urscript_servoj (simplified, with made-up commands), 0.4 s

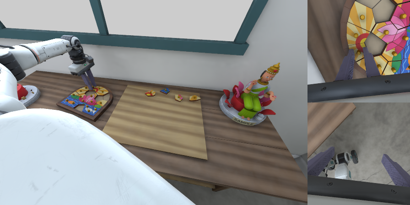R joints -2 106 14 126 -71 89 -117, 321 -366 184, 0 0 -100, -42 -91 0, 128. L joints 79 82 -89 55 -86 82 -97, 370 695 37, 0 0 -100, -94 -33 0, 24. Torso joints 327. Base. Head 36 47. Camera 135 46 495, 55 40 -73, 58 -81 0
right: servoj([-0.0428, 1.8520, 0.2363, 2.2032, -1.2314, 1.5527, -2.0345])
right: rq_move(0)
left: servoj([1.3831, 1.4236, -1.5483, 0.9683, -1.5021, 1.4252, -1.6909])
left: rq_move(207)
set_torso([0.327])
set_base([0.000, 0.000, 0.0000])
set_head([0.6206, 0.8209])

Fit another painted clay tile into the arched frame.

left: servoj([1.4109, 1.4308, -1.5299, 0.9796, -1.5237, 1.4651, -1.6846])
set_head([0.6191, 0.8211])
